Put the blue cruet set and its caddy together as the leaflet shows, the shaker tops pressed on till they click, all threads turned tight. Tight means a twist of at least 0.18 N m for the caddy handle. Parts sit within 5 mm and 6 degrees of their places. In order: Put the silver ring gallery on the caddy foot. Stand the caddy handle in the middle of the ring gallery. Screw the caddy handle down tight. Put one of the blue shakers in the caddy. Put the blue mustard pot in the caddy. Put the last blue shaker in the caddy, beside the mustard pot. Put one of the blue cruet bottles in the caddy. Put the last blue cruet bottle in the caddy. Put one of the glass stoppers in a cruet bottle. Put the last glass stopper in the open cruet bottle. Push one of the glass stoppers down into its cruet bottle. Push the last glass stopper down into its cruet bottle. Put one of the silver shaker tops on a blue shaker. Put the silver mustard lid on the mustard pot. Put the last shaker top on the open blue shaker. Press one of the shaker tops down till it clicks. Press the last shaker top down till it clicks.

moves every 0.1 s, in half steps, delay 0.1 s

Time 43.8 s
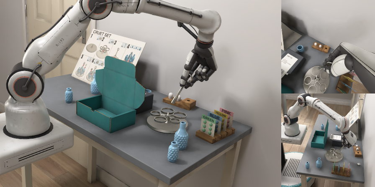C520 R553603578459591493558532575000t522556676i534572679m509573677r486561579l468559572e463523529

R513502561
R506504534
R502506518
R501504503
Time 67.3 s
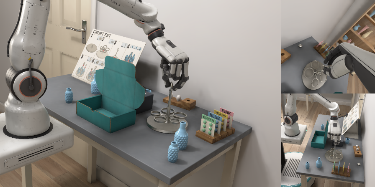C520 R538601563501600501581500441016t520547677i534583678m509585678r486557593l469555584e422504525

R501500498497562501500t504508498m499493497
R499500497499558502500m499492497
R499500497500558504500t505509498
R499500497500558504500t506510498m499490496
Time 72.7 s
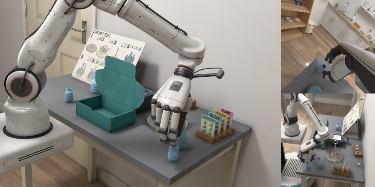C520 R535623491500600500452500412044t522534677i534599678m509599678r486557593l469555584e452515518

R503540499
R500534500
R497522501
R498508499
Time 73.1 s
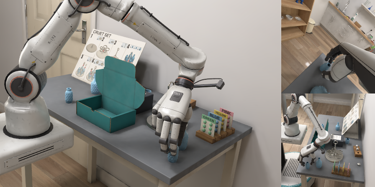C520 R536631490500600500452500412044t522534677i534599678m509599678r486557593l469555584e456517518

hold
R498498499
hold
Rt500503500i500498500m500498500
Rt500505500i500496500m500496500
Ri500496500m500496500
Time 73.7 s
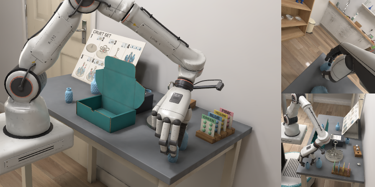C520 R536632490500600500452500412043t522534677i534599678m509599678r486557593l469555584e457517518

Rt500504500i500496500m500495500
Rt500504500i500496500m500496500
Ri500496500m500495500
Rt499504500i500496500m500495500
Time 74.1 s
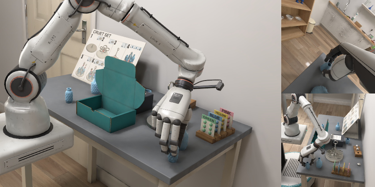C520 R536632490500600500452500412031t522540677i534593678m509593678r486557593l469555584e457517518

Rt499504500i500496500m500495500
Rt500504500i500496500m500495500
Rt500499500i500495500m500501500
Ri500495500
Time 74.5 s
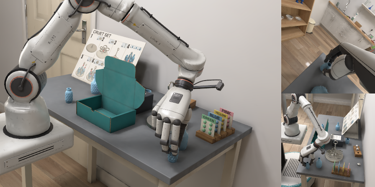C520 R536632490500600500452500412024t521543677i534588678m509588678r486557593l469555584e457517518

Rt500504499i499500500m500498499
Rt501510498i499500499m500495499r500500498l501501498
Rt501509498r500500496l501501496
Ri500497499r500500496
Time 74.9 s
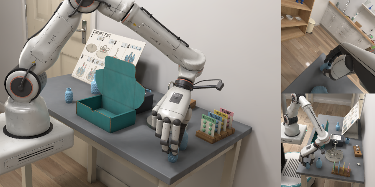C520 R536632490500600500452500412023t521543677i534587678m509588678r486557593l470555584e457517518

Rt500507498m500495498r500500496l501501496
R497496501r500500496l501501497
R497482503r500500496l501501497
R497466507t500508498r499501496l500501497
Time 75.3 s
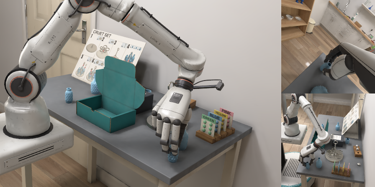C520 R536632490500600500452500412022t522544676i534587678m509588678r486557587l470557579e457517518

R492450527500504500500r499501496l500501497
R486442552500508500500t500509498i499496499r500501496l500501497
R481434581500510500500t500510498m499494498r500501497l500501497
R477430598500512500500r500502498
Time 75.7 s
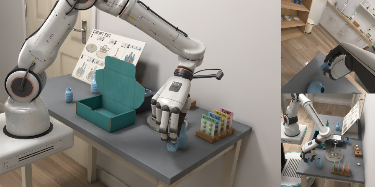C520 R534622496500600500450500414022t522544676i534587678m509588678r486558583l470558575e452515520

R474424610502514501500r499502498
R473428614501514503500
R473432618501516503500r499502499
R473436618502516501500
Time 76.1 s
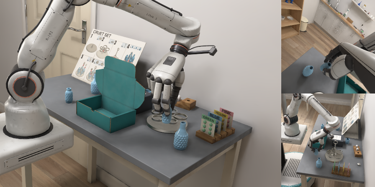C520 R529606519501600499441500419021t522544677i534587678m509587678r486560580l469559573e448513526

R474442621504514501500
R476452622504514501500
R479480614502514501500
R485510604502512501500
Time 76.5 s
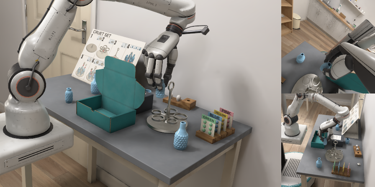C520 R524593545501600499433500426021t522544677i534587678m509587678r485561580l469559573e448514534

R499544592503516503500
R511570577504522501500
R513588550502518501500
R508588524502510501500
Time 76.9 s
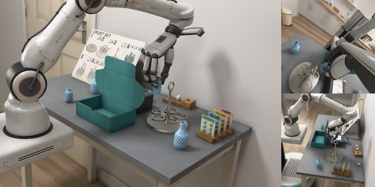C520 R524601565500600499424499436021t522544677i534587678m509587678r485561580l469559573e456522543

R503568508504504500500
R502548501
R499522497
hold
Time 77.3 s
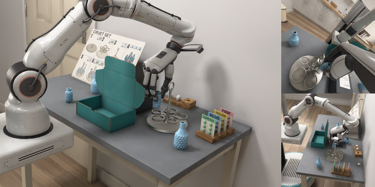C520 R525617569500600499421499439021t522544677i534587678m509587678r485561580l469559573e461527546

R498498499
hold
R500502500
R504516500
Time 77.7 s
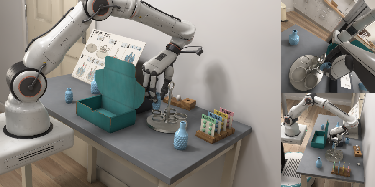C520 R525618569500600500421500439021t522544677i534587678m509587678r485561580l469559573e461527546

R506530500
R504538500
R502536501
R500530500
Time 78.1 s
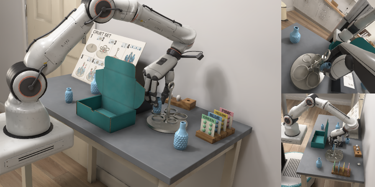C520 R526624569500600500421500439021t522544677i534587678m509587678r485561580l469559573e463529547

R498520499t499509498
R498508499
hold
R498500499
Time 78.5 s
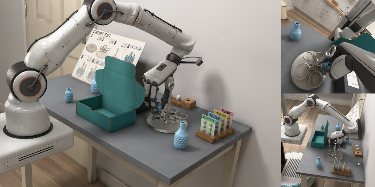C520 R526629569500600500421500439022t521544677i534587678m509587678r485561580l469559573e464530547

hold
hold
R498502499
R498506499
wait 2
R498502499t500507498i500497499m500496498
Rt500502500i500499500m500498500
R498500499t500499500i500501500m500501500
R498496499t500499500i500502500m500501500
R498482499t500498500i500502500m500502500
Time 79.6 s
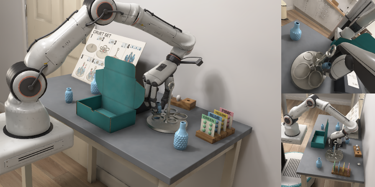C520 R526629569500600500421500439023t521543677i534587678m509588678r485561580l469559573e464530547

R498468499t500498500i500503500m500503500
R494462504501492498500t500495500i500505500m500506500r500499502l500499502
R488468515501482498500t500491500i500511500m500511500r500498506l501498505
R479472531501464498500t500490500i500512500m500511500r500499504l500498504
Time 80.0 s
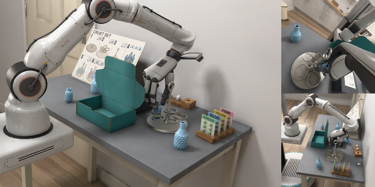C520 R526624570500600501422501437030t521540677i534591678m509592678r485561580l469559573e462528547

R474472546501448496500m500508500r500498509l501498507
R470474555503438497500l501499506
R472478556503438497500r500499507l501499506
R477482560503436497500
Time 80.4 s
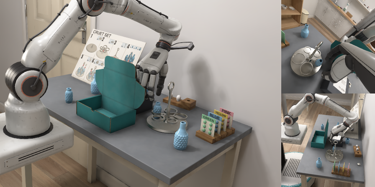C520 R521618579501600503449503414051t521530677i534603678m509603678r486558590l469556581e453523550

R481484566505436498500
R488488568505438498500
R491492572507438498500
R494498577506438500500
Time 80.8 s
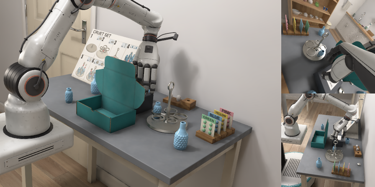C520 R517615594500600507495507400052t521530677i534603678m509603678r486558593l469555584e443519553

R495504578506440500500
R494512575508442501500
R490518569507446503500
R490518554506458500500
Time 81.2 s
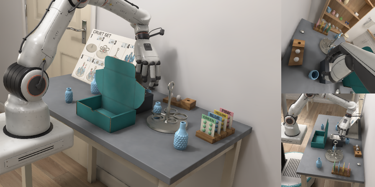C520 R516616611495599510541511409052t521530677i534603678m509603678r486558593l469555584e439518556

R491518535504474500500
R496518516504488500500
R499518502
R501512496
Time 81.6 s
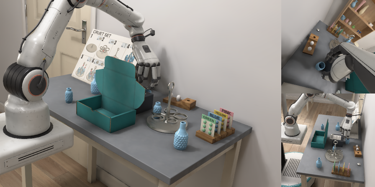C520 R514621620491599510560513421052t521530677i534603678m509603678r486558593l469555584e437519558

hold
hold
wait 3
R501498496
hold
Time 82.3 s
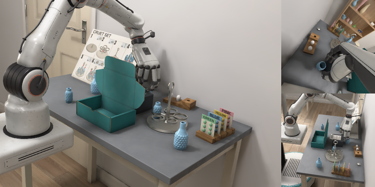C520 R514623620491599511560514421052t521530677i534603678m509603678r486558593l469555584e438519558

hold
hold
R506508502
R513520505
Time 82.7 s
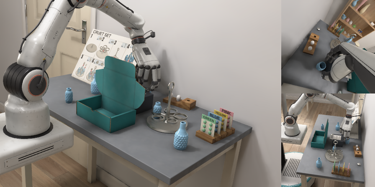C520 R514623620492599511560514421052t521530677i534603678m509603678r486558593l469555584e438519557

R513532505
R509532504
R504526501
R501520498
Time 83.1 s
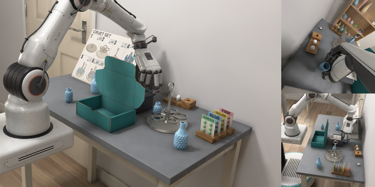C520 R517629621491599511560514421052t521530677i534603678m509603678r486558593l469555584e440522560

hold
hold
hold
Rt500507500i500495500m500495500
hold
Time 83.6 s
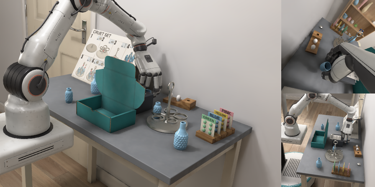C520 R517631621491599511560514421052t521530677i534603678m509603678r486558593l469555584e441522561

Rt500506500i500495500m500495500
Rt500505500i500495500m500495500
Rt500505500i500495500m500495500
Rt500506500i500495500m500495500
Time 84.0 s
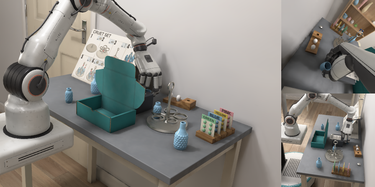C520 R517631621491599511560514421038t521537677i534597678m509597678r486558593l469555584e441522561

Rt500501500i500495500m501500500
Rt500504499i499499500m500498499
Rt501509497i499498499m500496498r500500498l501501498
Rt501511497i499498499m500495498r500500496l501501496
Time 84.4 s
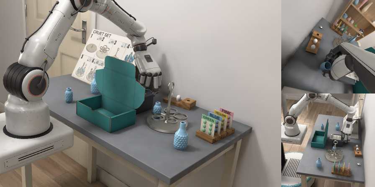C520 R517631621491599511560514421034t521539677i534593678m509595678r486558593l469555584e441522561

Ri499496499r500500496
Rr500500496l501501496
R501492498r500501496l501501497
R501476496r500501496l501501497
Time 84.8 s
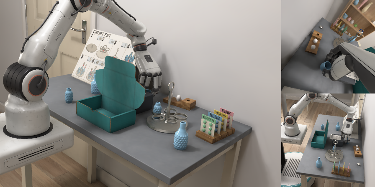C520 R517631621491599511560514421032t521541676i533594678m509594678r486558589l470556580e441522561

R502456490r500501496l500501497
R504438478
R508422462i500495499m499494499r500501496l500501497
R509404450500502500500t501511497m499494498r500501496l500501497
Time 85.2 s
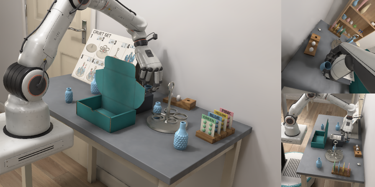C520 R518623619492599511560514421032t521541676i533594678m509595678r486559584l469558576e439520558

R511392438500504500500i499494499m500493498
R514390426t501512497i499494498r499502498
R515402411499504502500
R513420396
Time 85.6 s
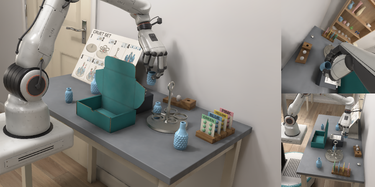C520 R520601606492599512559514420031t522541676i534593678m509594678r486560580l469559573e434512546

R508452381497504501500l500500499
R496488372498504499500
R486518370498506499500
R478536375
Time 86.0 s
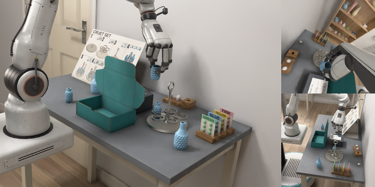C520 R522591582492599513556515419031t522541676i534593678m509594678r485561580l468559572e426506532

R490550393496506500500
R519562413496506500500
R537574437
R537580465498504499500
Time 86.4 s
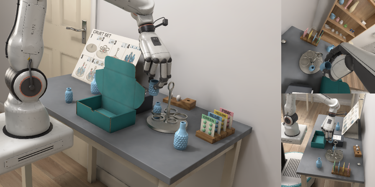C520 R521601559492599513553515417031t522541676i534593678m509594678r485561580l468559572e420504524

R524574483
R511556494
R503534497
hold
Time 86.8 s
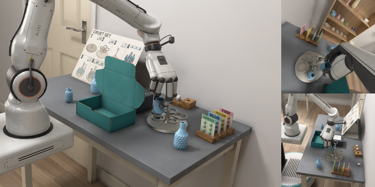C520 R527616554492599513552515416031t522541676i534593678m509594678r485561580l468559572e427505527

hold
Rt500510498i499495499
Rt500508499i500496500m499494498
hold
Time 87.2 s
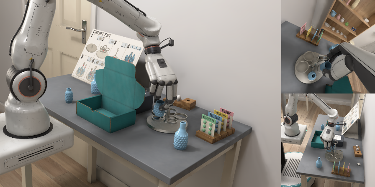C520 R527618554493599512552514416031t521541676i534593678m509594678r485561580l468559572e428506527

hold
R497500501t500509498i499496499m500495498
hold
hold
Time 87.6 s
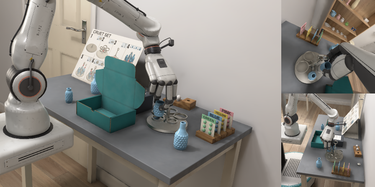C520 R527618554493599512552514416032t521541677i534593678m508594678r485561580l468559572e428506527

hold
R498516499
R497534501
R497542503
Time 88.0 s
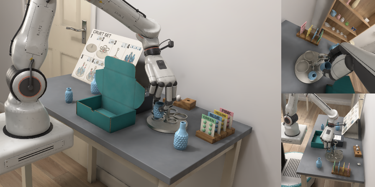C520 R526621554492599512551514415032t521540677i534593678m509594678r485561580l468559572e428506527

R497538501t501510498m500494498
R498530499t501511497i499495498
R498522499t501513497m500493498
R498510499
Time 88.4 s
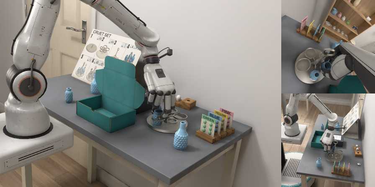C520 R526629554492599512552514416031t521540677i534592678m509593678r485561580l468559572e432507529

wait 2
R498504499t500507498i500498499m500497499
R498502499t500501500i500500501m500499500
R498500499t500499500i500501500m500501500
R498496499t500499500i500502500m500502500
R498480499t500498500i500502500m500503500
R498460499t500498500i500503500m500503500
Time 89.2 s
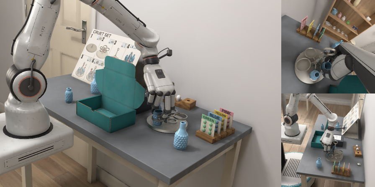C520 R526629554493599512552514416034t521538677i534593678m509594678r485561580l468559572e432507529

R498436499t500493500i500506500m500506500r500497504l501498505
R496418500t500494499r501496505
R490394503t500496499m500503500r500498509l501498508
R481380505i500502500r500499505l501499506
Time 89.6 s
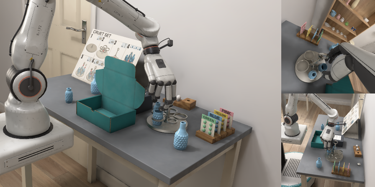C520 R526616554493599512552514415046t521532677i534599678m509601678r486558583l469557576e426505526

R469372509t501500500r500500503l500500504
R454376514497498501500r500500503l501500502
R430388520r500500503l501500502
R406404526495496502500r500500503l501500502
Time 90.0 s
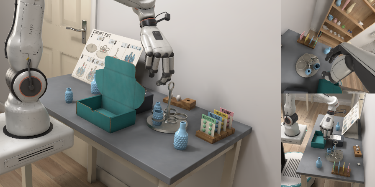C520 R520589556494599511552513416048t521531676i534601678m509601678r486557589l469556582e415503521

R389426532489492500500r500500503l500499502
R376448537486490499500
R371478540486488499500
R371502540489488500500l501500500
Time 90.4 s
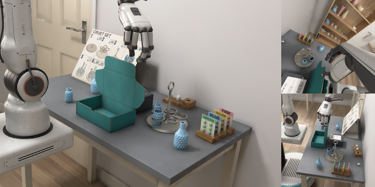C520 R497572563496600504556506417048t522531676i534601678m509601678r486557593l469555584e403503512

R374526543495488502500
R382544548503490503500
R389560553507490505500
R395570554505490504500
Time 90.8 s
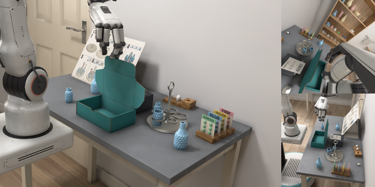C520 R470577572499600499563500422048t522531676i534601678m509601678r486557594l470555584e401504503

R401578556503490503500
R407584556503490503500
R410590559503490503500
R415588559501488503500
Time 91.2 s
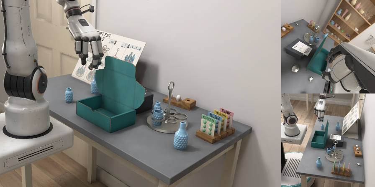C520 R448593584500600501569501427048t522531676i534601678m509601678r486557594l470555584e406503506

R419584554499488502500
R427578549501490503500
R442564539501492503500
R459550529501494503500
